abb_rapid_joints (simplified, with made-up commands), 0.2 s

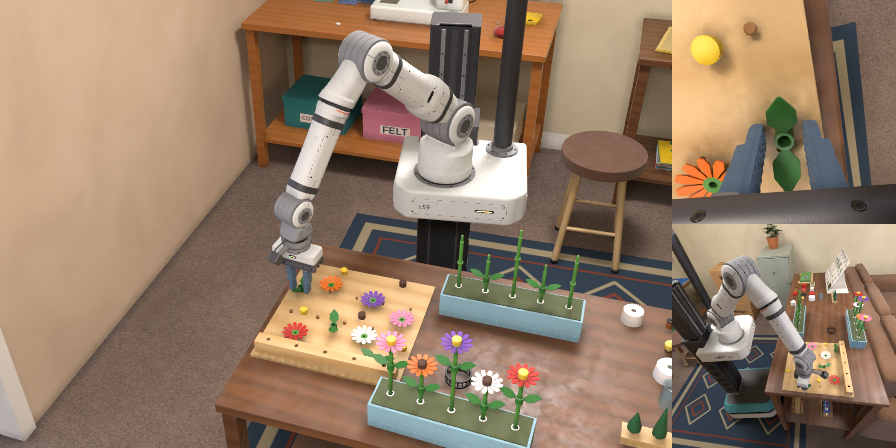R joints 36 43 105 0 33 -21, 488 -309 25, -1 1 -100, -26 -96 -1, 28. Torso joints 521. Base. Camera 1943 80 1279, -80 -16 -58, -18 98 -3
MoveAbsJ [35.9,42.6,104.8,0.3,33.2,-20.9], v10, fine, tool0;
g_MoveTo 27.8;
Set_torso [520.7];
Set_base [0.0,0.0,0.0];

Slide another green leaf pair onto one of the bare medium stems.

MoveAbsJ [35.9,42.7,104.7,0.3,33.1,-20.9], v10, fine, tool0;
g_MoveTo 10.8;
